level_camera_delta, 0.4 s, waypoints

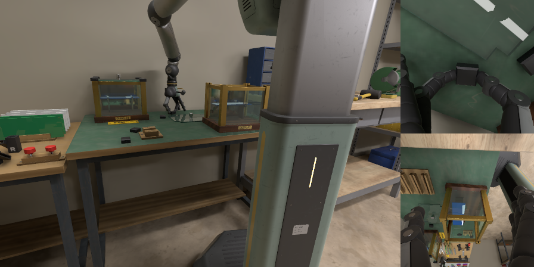R 433 -47 1076, -27 95 -14, 51 1 -86, 126, tips 0 -75 145, 23 74 147, 0 74 147, -23 74 147. L -164 223 1186, -1 100 0, -61 -1 -79, 25, tips 0 21 144, 23 -90 139, 0 -21 146, -23 -89 139. Base. Camera 1027, 1 29 96, 100 -3 0

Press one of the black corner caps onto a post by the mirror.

R500500500t500500500i500500500m500499500r500500500 L501418501500500500485t500467483i500504502m500548468r500510506 B500500500
